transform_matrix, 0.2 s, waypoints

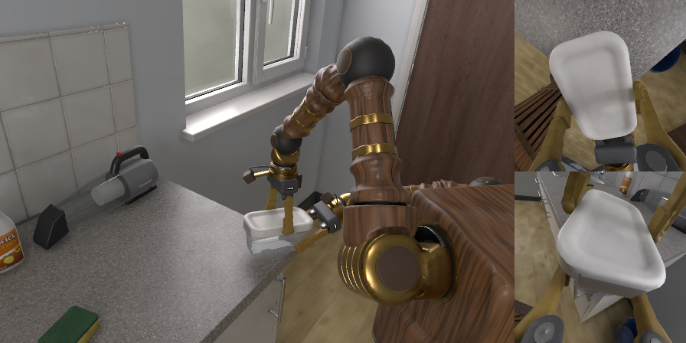R 434 246 23, -16 90 -41, 98 18 0, 80. L 428 291 87, -9 2 -100, 98 19 -9, 96. Camera -372 520 677, 86 -18 -48, -17 -98 6
right matrix: -0.068 0.984 -0.163 0.434 0.402 0.176 0.899 0.246 0.913 -0.004 -0.407 0.023; gripper: 0.080
left matrix: -0.192 0.977 -0.093 0.428 0.981 0.195 0.021 0.291 0.039 -0.087 -0.995 0.087; gripper: 0.096

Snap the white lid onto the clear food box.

right matrix: -0.071 0.984 -0.161 0.434 0.403 0.176 0.898 0.246 0.912 -0.001 -0.410 0.023; gripper: 0.068
left matrix: -0.193 0.977 -0.091 0.422 0.981 0.195 0.021 0.296 0.038 -0.085 -0.996 0.077; gripper: 0.086
